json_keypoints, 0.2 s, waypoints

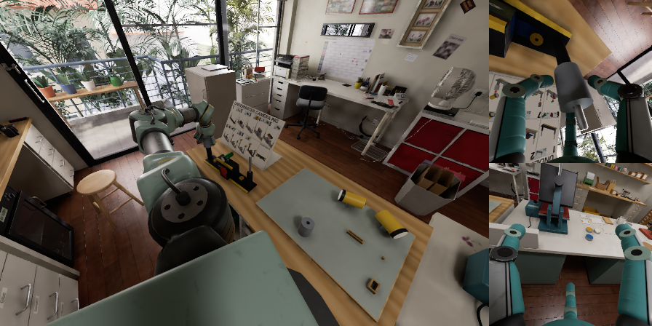R 271 -543 280, 95 10 -29, 2 -97 -25, 142, tips 0 -82 147, 71 41 147, -71 41 147. L 177 882 164, 5 47 -88, -99 12 0, 62, tips 0 39 146, 34 -19 147, -34 -19 146. Base. Head 66 41. Camera 56 78 671, 30 69 -66, 92 -40 0
{"right": {"points": [157.3, -554.3, 314.9, 269.8, -464.3, 300.4, 273.1, -621.0, 259.3], "thumb": [0.0, -81.8, 146.7], "index": [70.7, 40.8, 146.7], "middle": [-70.7, 40.8, 146.7]}, "left": {"points": [171.2, 825.7, 270.4, 136.8, 886.3, 164.6, 217.9, 876.8, 164.2], "thumb": [0.0, 38.9, 146.5], "index": [33.6, -19.2, 146.6], "middle": [-33.9, -19.0, 146.2]}, "base": [0.0, 0.0, 0.000], "head": [1.158, 0.720]}

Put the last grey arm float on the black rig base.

{"right": {"points": [157.2, -554.2, 315.0, 269.7, -464.1, 300.7, 273.0, -620.8, 259.2]}, "left": {"points": [171.0, 823.2, 275.5, 136.2, 883.9, 169.7, 218.1, 874.2, 169.3], "thumb": [0.0, 39.1, 146.5], "index": [34.0, -19.7, 146.8], "middle": [-34.1, -19.6, 146.1]}}
